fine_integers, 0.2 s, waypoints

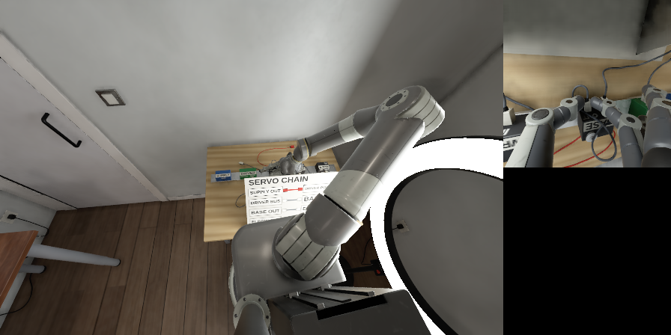R 473 -106 38, 5 29 -95, 9 95 30, 8, tips 0 -16 175, 30 102 173, 0 15 178, -30 108 171. Base. Camera 7 144 940, 52 -10 -85, -19 -98 0
47254,-10645,3834,1549,30643,4616,783,0,-1584,17542,3034,10192,17297,0,1529,17841,-3034,10754,17054,0,0,0

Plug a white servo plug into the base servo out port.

47852,-10774,3819,1556,30614,4625,0,0,385,16607,3034,9684,17538,0,-1701,16191,-3034,10625,17074,3,0,-1
